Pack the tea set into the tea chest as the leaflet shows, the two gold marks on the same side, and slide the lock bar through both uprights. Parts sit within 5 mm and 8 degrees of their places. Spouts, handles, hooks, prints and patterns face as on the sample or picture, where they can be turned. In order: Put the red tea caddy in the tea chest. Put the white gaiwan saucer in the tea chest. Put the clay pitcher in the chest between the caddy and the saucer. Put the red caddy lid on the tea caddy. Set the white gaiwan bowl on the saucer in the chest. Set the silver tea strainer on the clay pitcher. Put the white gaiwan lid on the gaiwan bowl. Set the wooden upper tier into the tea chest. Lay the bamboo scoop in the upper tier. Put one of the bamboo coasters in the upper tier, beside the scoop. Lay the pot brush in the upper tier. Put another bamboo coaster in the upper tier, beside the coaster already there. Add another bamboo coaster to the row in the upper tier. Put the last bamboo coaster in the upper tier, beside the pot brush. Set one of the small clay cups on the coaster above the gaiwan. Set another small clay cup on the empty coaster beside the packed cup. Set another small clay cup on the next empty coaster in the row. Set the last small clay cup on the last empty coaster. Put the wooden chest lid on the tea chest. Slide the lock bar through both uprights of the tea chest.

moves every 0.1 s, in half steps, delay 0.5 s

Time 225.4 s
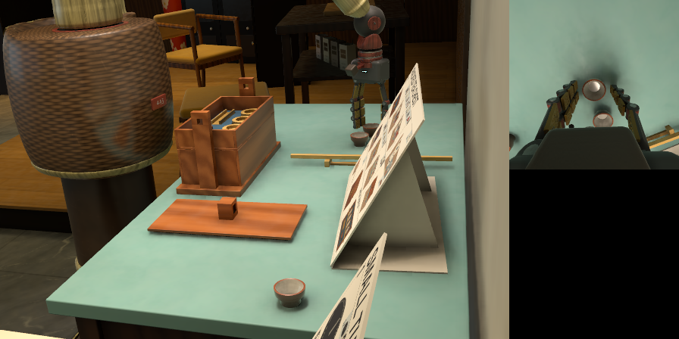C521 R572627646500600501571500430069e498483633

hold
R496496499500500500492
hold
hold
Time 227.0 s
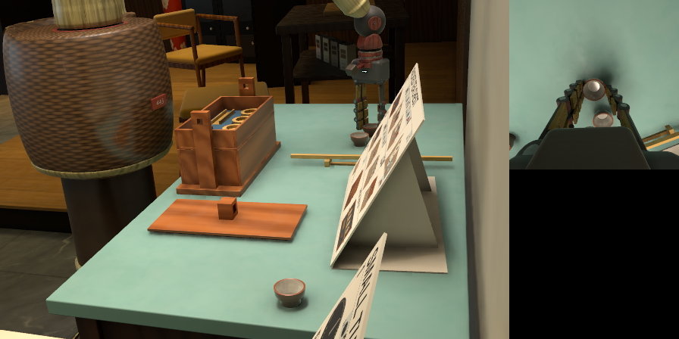C521 R572627646500600500571501430047e498483633

R414432478499464502500
R408428477499460502500
R406426477499460502500
R406424477499460502500
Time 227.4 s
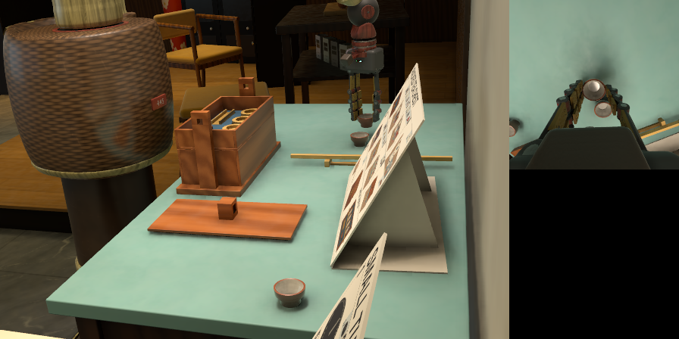C521 R567619645501600500577500436047e494472633

R406426477499460502500
R404432476499458502500
R402440477499458502500
R400450476499460504500
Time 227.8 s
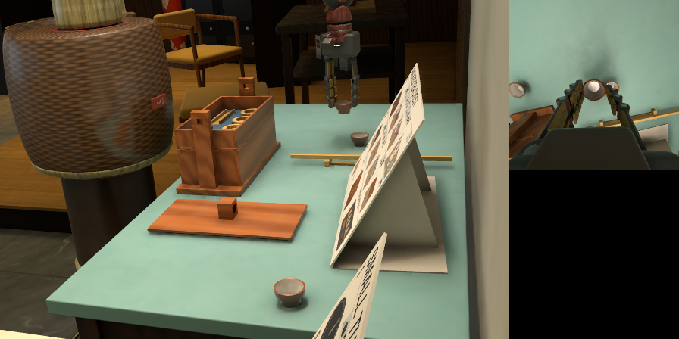C521 R550606641501600500590499456047e485453631

R399460474499460504500
R397472473499460502500
R397482473499460502500
R402490475499464502500
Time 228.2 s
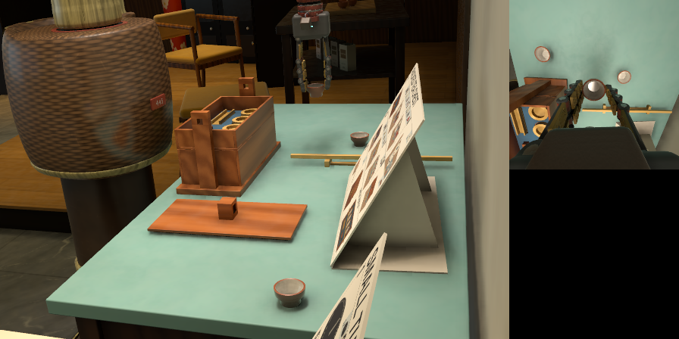C521 R531592637501600500599499484047e471435628

R412496479499468502500
R429502484499474502500
R443504487499480502500
R461502489499488502500
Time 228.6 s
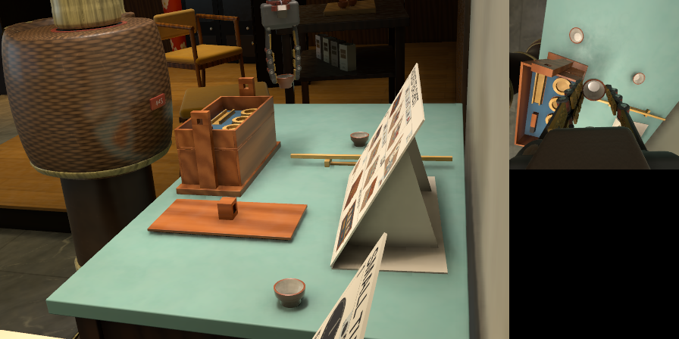C521 R511584632501600500599499512047e458423624

R475500493500492500500
hold
R494498498
hold
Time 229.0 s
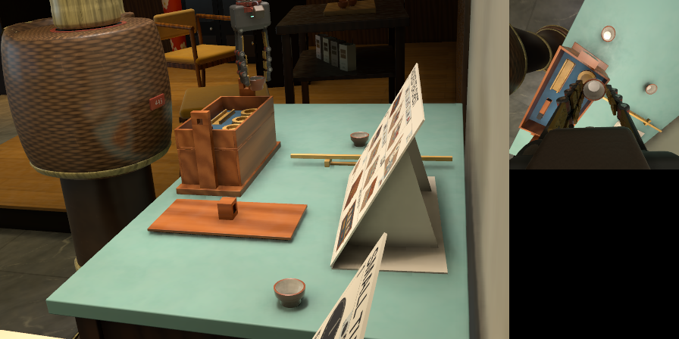C521 R493583628500600500594500535047e450418622

hold
hold
hold
hold
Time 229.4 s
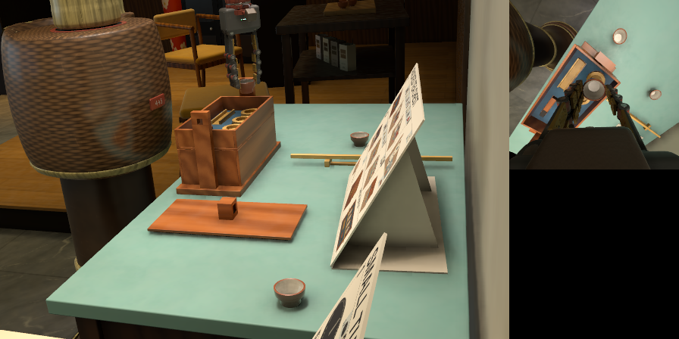C521 R488584626500600500591500541047e448418622

R497504497
R498514495499500502500
R500530496
R501540496
R504542500
R506536500
R504528501
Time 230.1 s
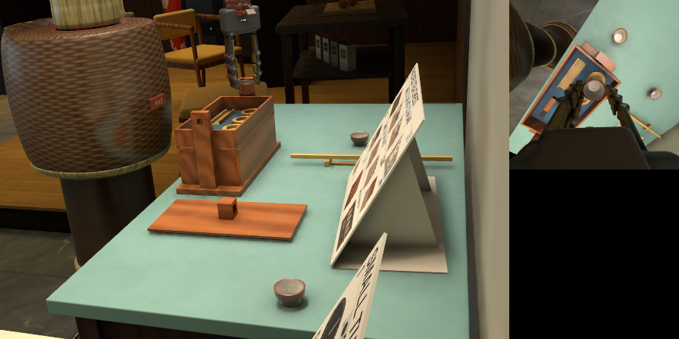C521 R488585626500600500591500541047e448418622

R502522501
R500516500
R498512499
R498506499
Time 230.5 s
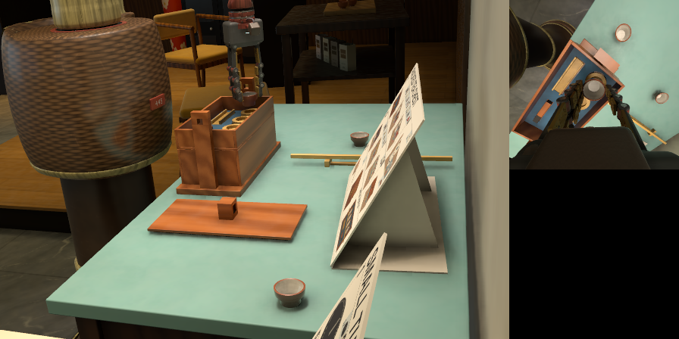C521 R489593626499600500591501541047e455424622

hold
hold
R498496499
hold
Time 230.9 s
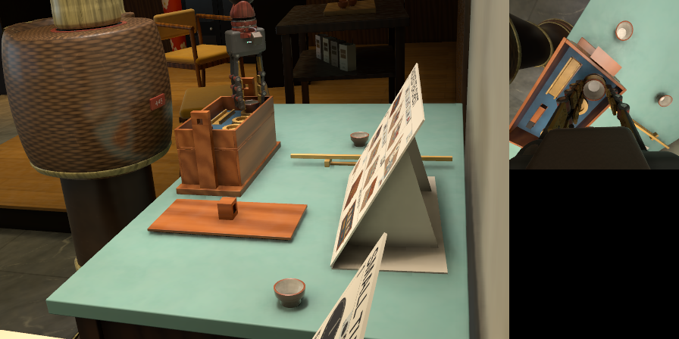C521 R490598626499600500591501541047e459429623

hold
hold
R496498499500500500510
hold
hold
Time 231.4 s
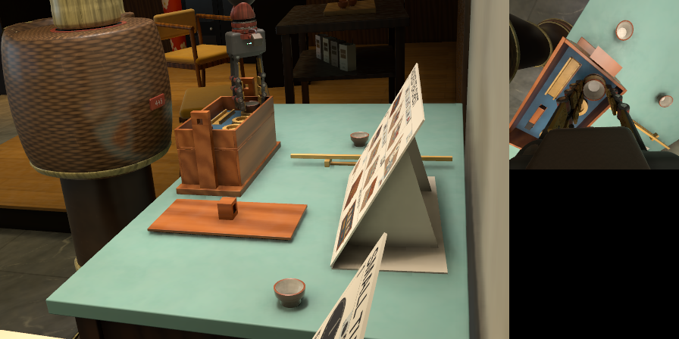C521 R490599626499600500591501541047e459430623

hold
hold
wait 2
R496490499
R496482499
